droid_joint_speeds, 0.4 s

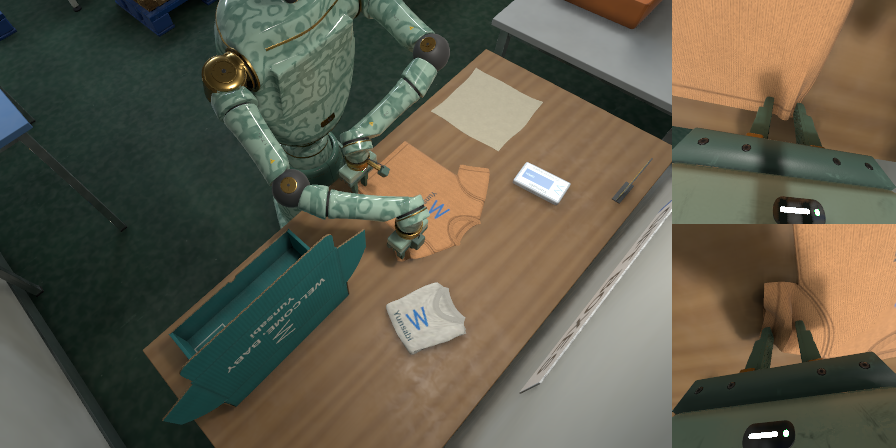R joints 75 17 -75 58 98 -102 -110, 600 -147 14, 0 0 -100, -1 100 0, 32. L joints 96 -6 -116 93 107 -76 122, 359 -79 14, 0 0 -100, -1 -100 0, 29. Torso joints 297. Base. Camera 898 -588 1128, -39 29 -87, 71 70 -9

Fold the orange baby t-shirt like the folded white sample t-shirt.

[0.00, 0.01, -0.01, 0.03, -0.02, 0.00, 0.03, 0.75, -0.01, 0.02, 0.01, 0.02, -0.02, 0.02, 0.00, 0.77, 0.000, 0.000, 0.000, 0.000]
